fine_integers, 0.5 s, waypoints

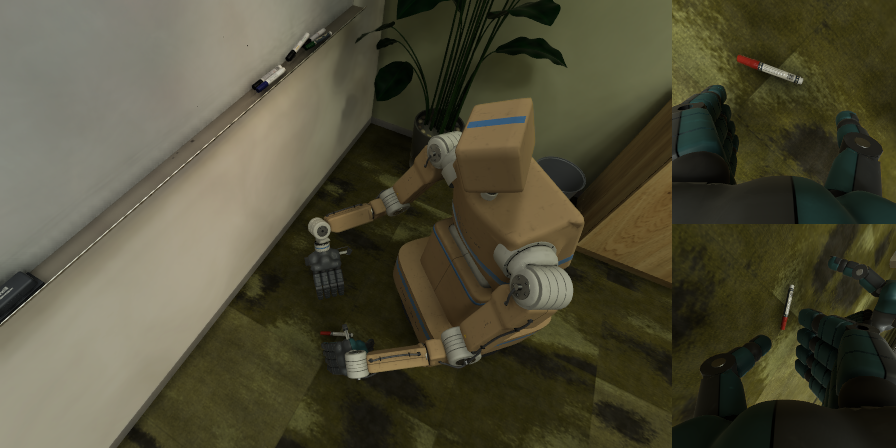R 573 -132 188, 1 58 -82, 7 82 57, 37, tips 0 -33 181, 43 30 183, 14 30 183, -14 30 183, -43 30 183. L 557 104 95, -6 -40 -92, -100 -1 7, 156, tips 0 93 180, 43 -90 184, 14 -90 184, -14 -90 184, -43 -90 184. Camera 718 431 1478, -16 -55 -82, -96 27 1
57344,-13250,18762,-1065,-29800,-9441,3711,0,-3281,18060,4273,3010,18342,1424,3010,18342,-1424,3010,18342,-4273,3010,18342,55689,10367,9510,19901,-19484,3415,15640,0,9320,18047,4273,-9049,18376,1424,-9049,18376,-1424,-9049,18376,-4273,-9049,18376

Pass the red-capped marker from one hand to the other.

56946,-16707,22212,-129,-29025,-11367,3751,0,-3285,18078,4273,3040,18338,1424,3040,18338,-1424,3040,18338,-4273,3040,18338,58219,4373,5445,20204,-22462,1322,15640,0,9338,18096,4273,-9149,18376,1424,-9149,18376,-1424,-9149,18376,-4273,-9149,18376
